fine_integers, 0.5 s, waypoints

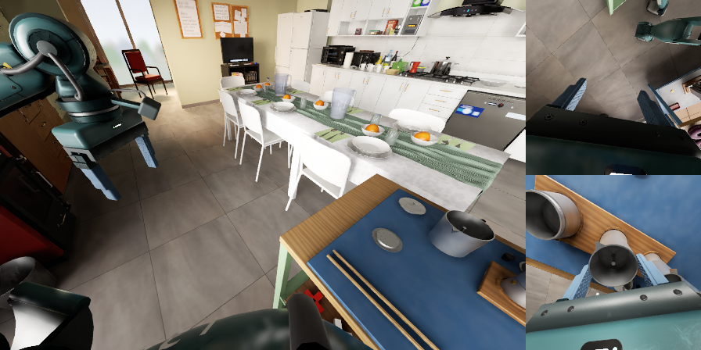R 271 -634 976, 0 0 -100, 7 100 0, 78. L 334 321 1092, 0 0 -100, -100 2 0, 92. Base. Head 11 39. Camera 114 17 1312, 77 15 -62, 19 -98 0
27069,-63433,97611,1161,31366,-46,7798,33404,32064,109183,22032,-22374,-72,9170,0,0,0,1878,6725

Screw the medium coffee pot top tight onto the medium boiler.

27095,-63524,97610,1169,31373,32,8998,33429,31928,109220,22082,-22390,-102,9170,17,6,3,1878,6725
